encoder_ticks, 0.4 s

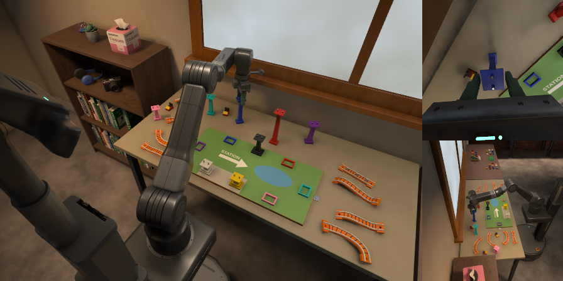R joints -12 62 34 0 83 58, 770 84 948, 0 1 -100, -72 -69 -1, 49. Torso joints 437. Base. Camera -216 -359 1706, 61 39 -70, 52 -86 -2
1913,2755,2436,2054,2998,2710,49,437,0,0,2048

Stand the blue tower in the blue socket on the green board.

1913,2757,2433,2053,3001,2710,30,437,0,0,2048
